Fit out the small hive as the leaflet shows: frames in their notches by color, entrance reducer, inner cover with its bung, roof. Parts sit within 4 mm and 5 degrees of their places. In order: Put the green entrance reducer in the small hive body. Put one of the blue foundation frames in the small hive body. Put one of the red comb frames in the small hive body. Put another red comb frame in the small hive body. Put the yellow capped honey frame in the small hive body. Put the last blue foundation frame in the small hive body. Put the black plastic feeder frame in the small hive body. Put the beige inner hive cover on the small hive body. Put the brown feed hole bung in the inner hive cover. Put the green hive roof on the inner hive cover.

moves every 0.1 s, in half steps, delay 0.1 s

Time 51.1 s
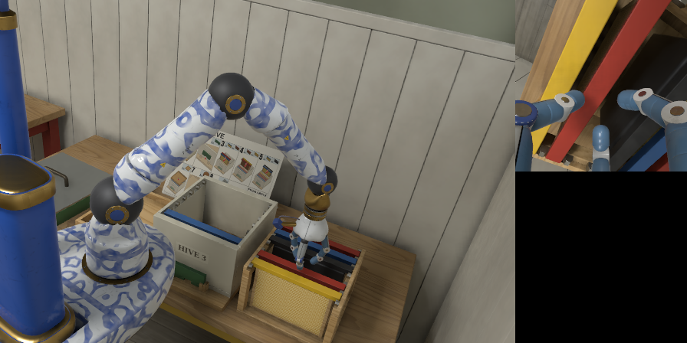C529 R553699488500600500541500591037t500473647i523513647m477513647e494584472

R499534498501502502500
R499528498
R500518500500500500500
hold
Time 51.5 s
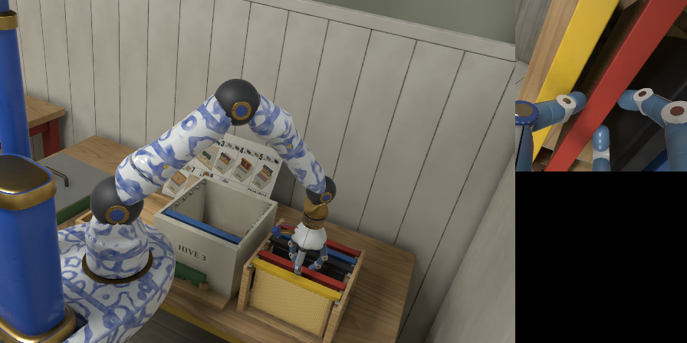C529 R553704488500600500542500591036t500476646i523514647m477513647e496586472

hold
Ri496497500m504498500
hold
Ri496497500m504497500
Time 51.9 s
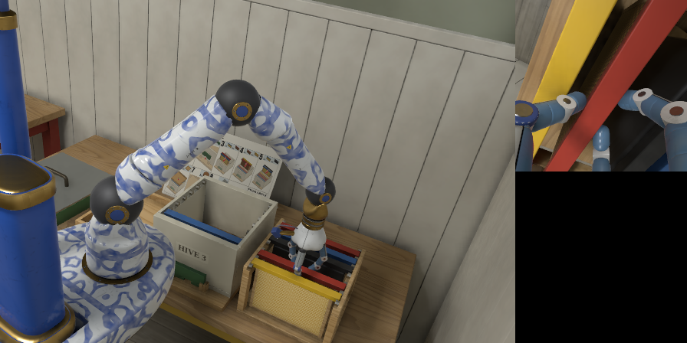C529 R553705488500600500542501591034t500475646i521513647m479513647e496587473

Ri501500500m505497500
Rm505496500
Rt500501500i495497498m503497498
Rt500506498i488493495m508494495
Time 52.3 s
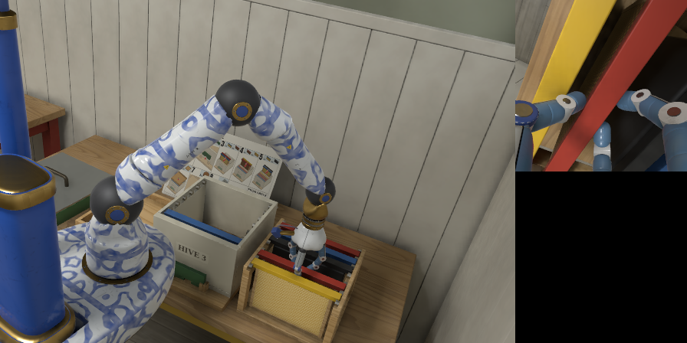C529 R553705488500600500542501591031t500475646i521513647m482512648e496587473

Rt500511496i483490492m514490491
Rt500512496i486490493m514489492
Rt500513495i492490495
Rt500512495i497490497m505490496
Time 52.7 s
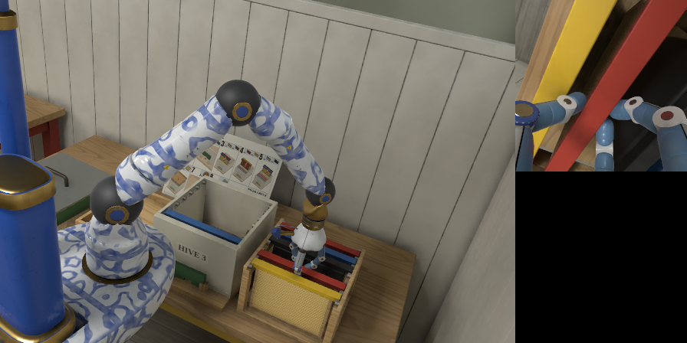C529 R553705488500600500542500591020t500476646i510511643m490511643e497587472

Rm503489497
Ri498489497m502489497
R499496498
R499486498
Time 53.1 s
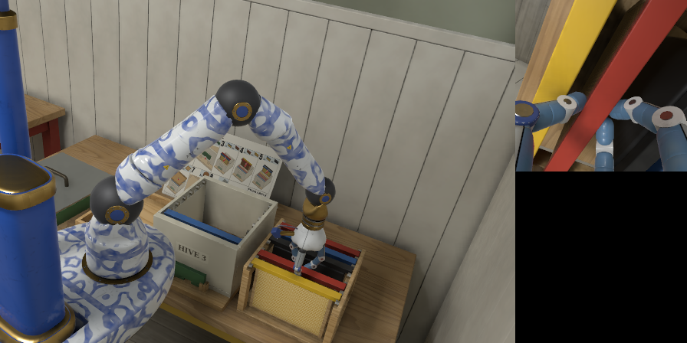C529 R553705488500600500542500591020t500476646i511510644m490510644e496587472

R499472498t500513495i499489497m501488497
R499456498
R500436500t500515494i500490498m500489498
R500414500t500514495i492493495m508493495
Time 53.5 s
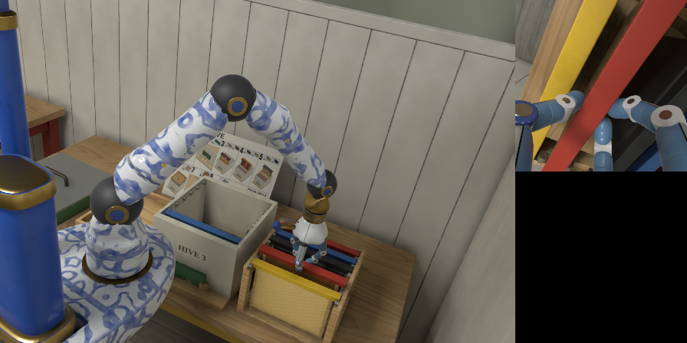C529 R553695487500600500542500591020t500474647i511508644m489508644e492582471

R500398500
R500392500
R500392500
R500390500
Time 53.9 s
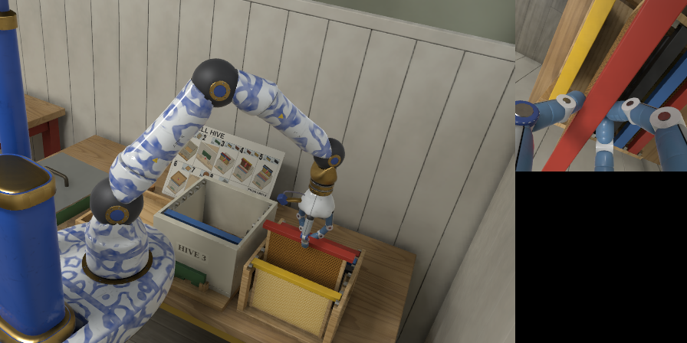C529 R553672487500600500542500591017t500474647i508509643m492509643e482575468

R491400506
R479416513
R460442525
R440468539
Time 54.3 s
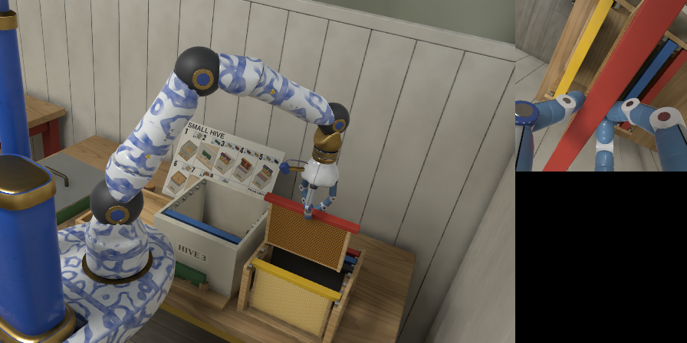C529 R550656489500600500542500591017t500474647i508509643m492509643e476571467

R423486549
R412496555
R407500557
R408502556
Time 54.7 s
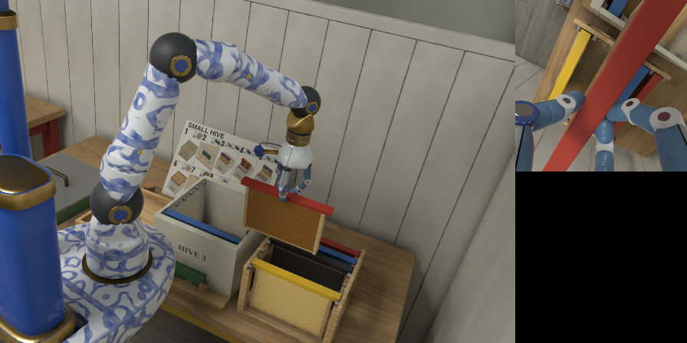C529 R530653501501600500542500591017t500474647i508509643m493509643e461565467

R405502558
R407502557
R408502556
R407502557501498502500
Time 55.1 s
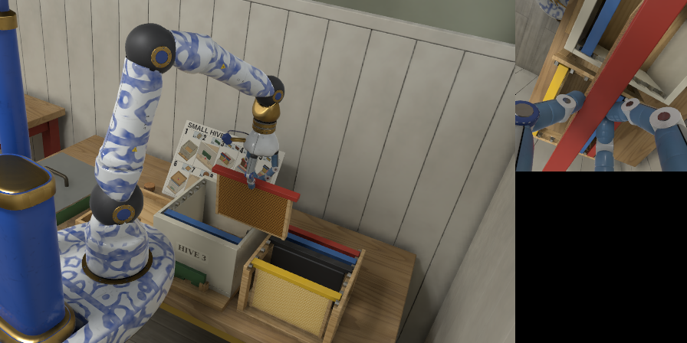C529 R512654512501600500542500591017t500474647i508509643m493509643e453563466

R408502555
R411502553
R427502544
R450500531
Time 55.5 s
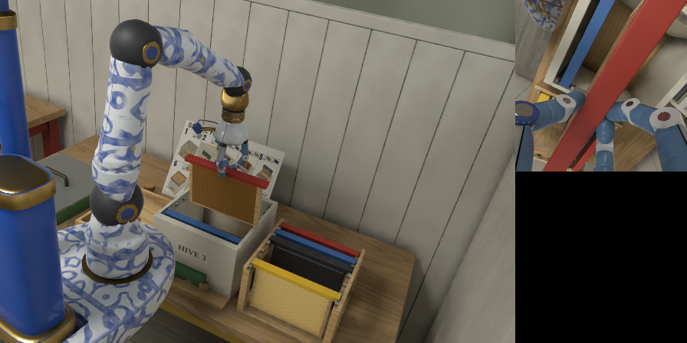C529 R491655525501600500541500591017t500474647i508509642m493509643e445562465

R474500517
R490500506
hold
hold
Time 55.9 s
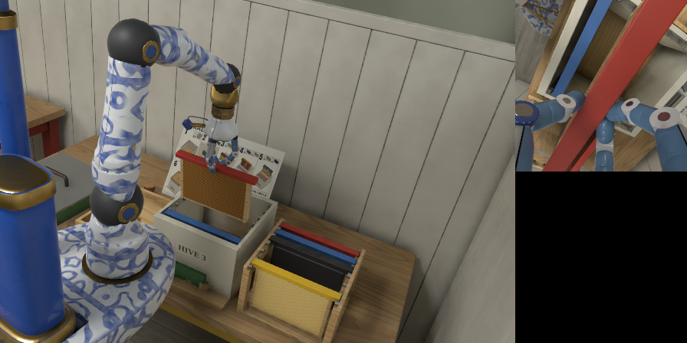C529 R487655527500600500541500591017t500474647i508509642m493509643e445562465

hold
hold
R499508498498500501500
R498518494496502501500
R499528496496502501500
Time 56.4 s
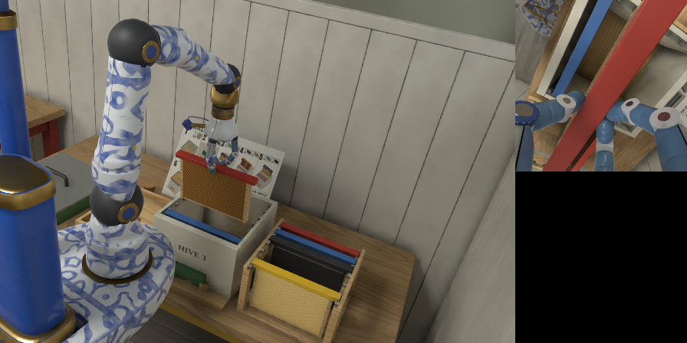C529 R487657526500600499541501591017t500474647i508509642m493509643e446562466

R499538498
R500554500
R499568498
R499578498
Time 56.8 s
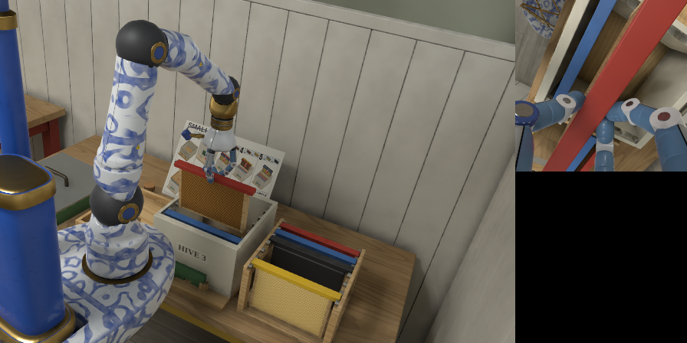C529 R487667526499600497542503591017t500474647i508509642m493509643e450563470

R500584500500500500500e546514533
R500586500
R499582498
R497562499
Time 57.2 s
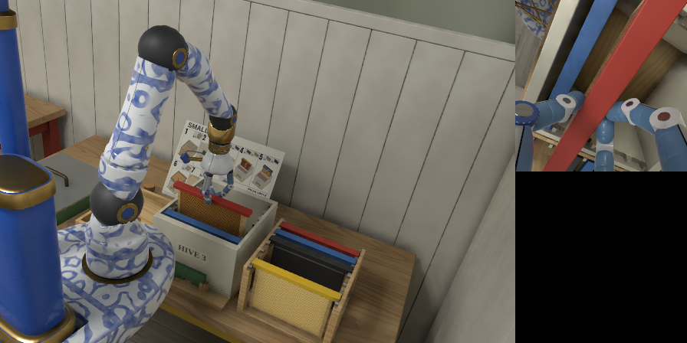C529 R487684526499600497542503591017t500474647i508509642m493509643e458566476

R498540501
R500518500
hold
R499498498
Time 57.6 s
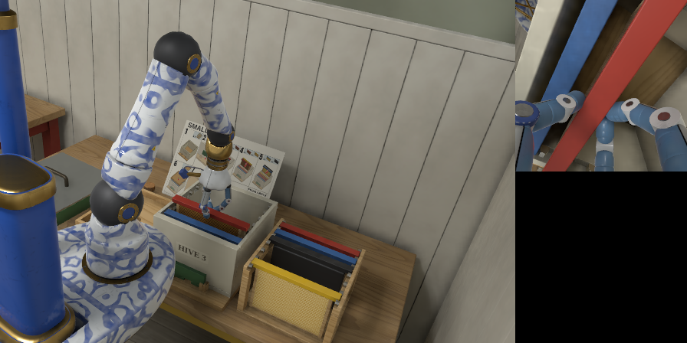C529 R487693526499600497542503591017t500474647i508509642m493509643e463569481

hold
hold
hold
R500506500501500502500
R501516502
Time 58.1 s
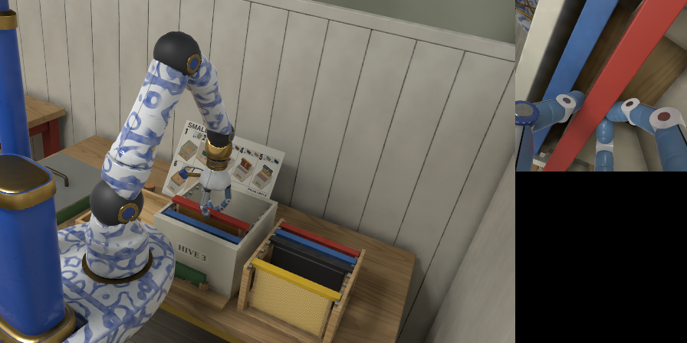C529 R487694526499600497542503591017t500474647i508509642m493509643e464569481

R501522502
R500522500
R499522498
R500522500
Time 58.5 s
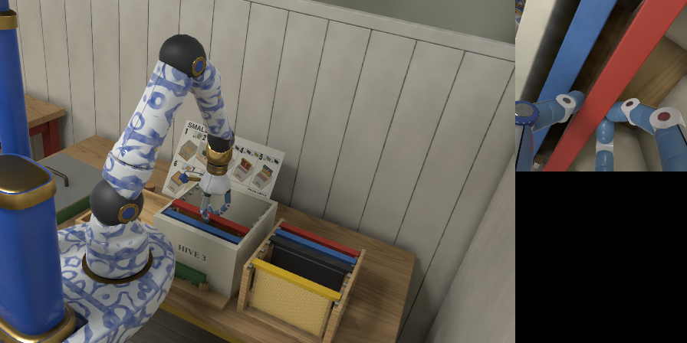C529 R487699526498600497542503591017t500474647i508509642m493509643e467571485

R500514500
hold
hold
hold
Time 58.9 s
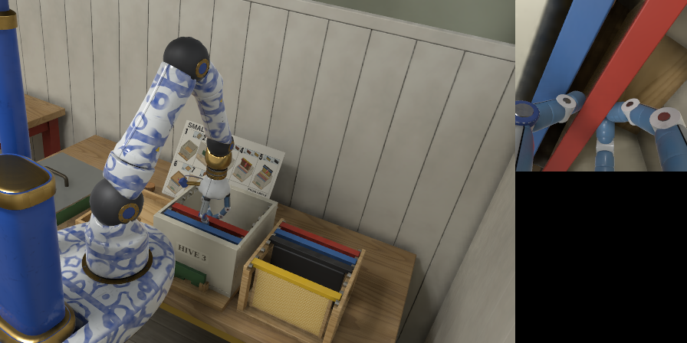C529 R487701526499600497542503591017t500475646i508509642m493509642e467572486

Rt500507497i498496498m502496498
R500502500t500501500i499500500m501500500
Rt500499500i501500500m499500500
Rt500498500i502500500m498500500
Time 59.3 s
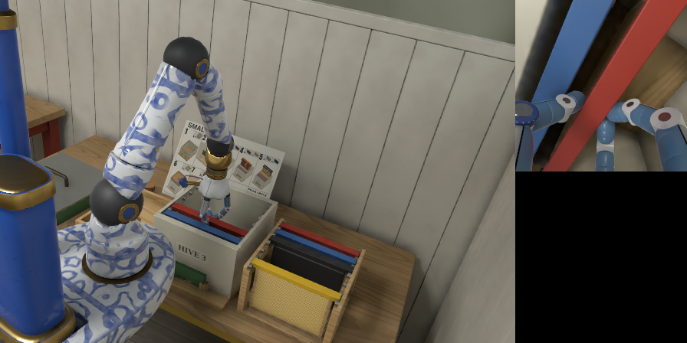C529 R487701526499600497542503591018t500474647i508510643m493510643e467572486

Rt500498500i502500500m498500500
Rt500497500i503501500m497501500
Rt500496500i503501500m497501500
Rt500495500
hold
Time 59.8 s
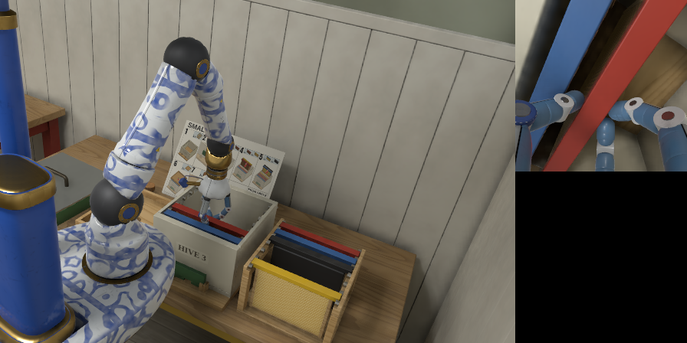C529 R487701526499600497542503591022t500473646i511511643m490511643e467572486

Rt500494501
hold
hold
R499498496t500494502
Rt500493502
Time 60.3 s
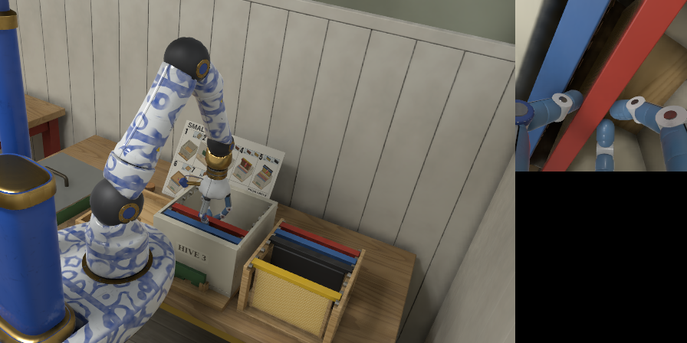C529 R487701526499600497542503591025t500472646i512512643m489512643e467572486

R499498496
hold
hold
R499488496t500493501
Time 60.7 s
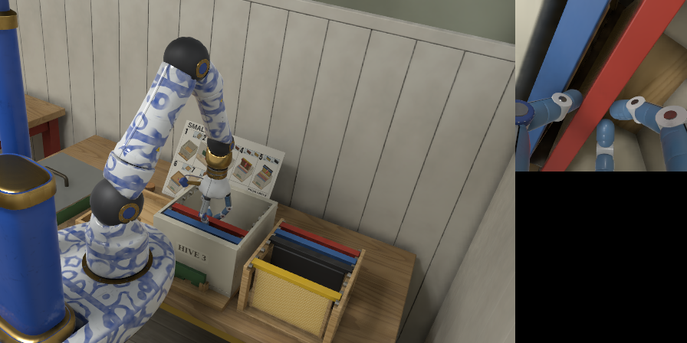C529 R487701526499600498542503591025t500471646i512512643m489512643e467572486

R499472496t500493502i499500500m501500500
R499450496502500499500
R504438499t500497501
R525446498505500496500t500504500i506501502m494501502
